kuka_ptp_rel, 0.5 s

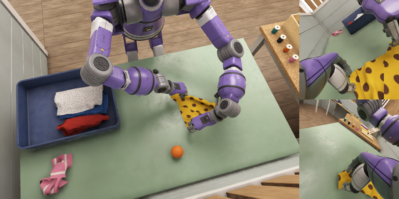R joints 130 19 -128 113 83 -18 6, 388 66 52, 0 0 -100, 4 100 0, 31, tips 15 24 124, 21 69 125, 4 70 125, -12 70 122. L joints 87 32 -58 69 92 -73 -60, 578 114 47, 0 0 -100, -9 100 0, 31, tips 15 -24 124, 21 -69 125, 4 -70 125, -12 -70 122. Torso joints 407. Base. Camera 766 -184 1040, -36 10 -93, 25 97 1

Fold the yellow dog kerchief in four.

R: PTP_REL {A1 -6.95, A2 0.30, A3 2.03, A4 -2.90, A5 -6.57, A6 -1.80, A7 1.45}
R: GRIP(30.7)
L: PTP_REL {A1 -1.95, A2 -1.57, A3 -0.43, A4 -2.69, A5 -0.77, A6 2.14, A7 -2.43}
